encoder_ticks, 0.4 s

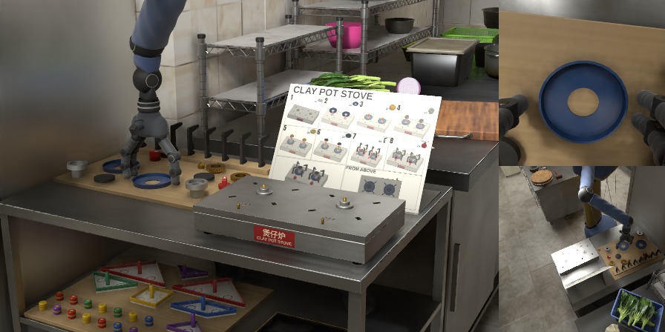R joints 86 62 -123 92 -54 -4 58, 668 -562 818, -1 0 -100, 46 89 0, 127, tips 0 -76 176, 15 74 178, -15 74 178. Torso joints 872. Base. Camera -1323 -909 1450, 96 4 -29, 4 -100 -2
3022,2749,654,3097,1434,2008,2704,127,0,-76,176,15,74,178,-15,74,178,872,0,0,2048

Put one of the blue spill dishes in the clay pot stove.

3018,2748,654,3095,1437,2008,2703,128,0,-76,176,15,75,178,-15,74,178,872,0,0,2048
